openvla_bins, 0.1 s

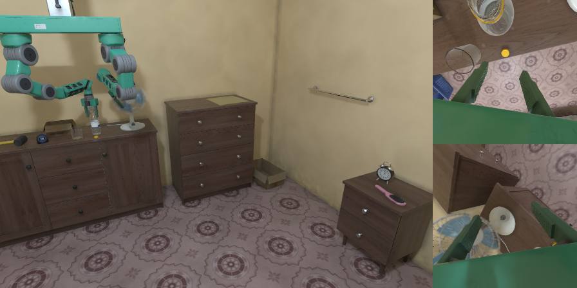R -689 -321 1981, 41 66 64, -18 74 -65, 104. L -953 -211 2015, 1 93 36, 100 2 -8, 64. Base. Camera 1499, -1 -93 -37

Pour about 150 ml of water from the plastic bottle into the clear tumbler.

122 131 125 131 116 115 255 129 142 132 128 132 130 153 128 128 128
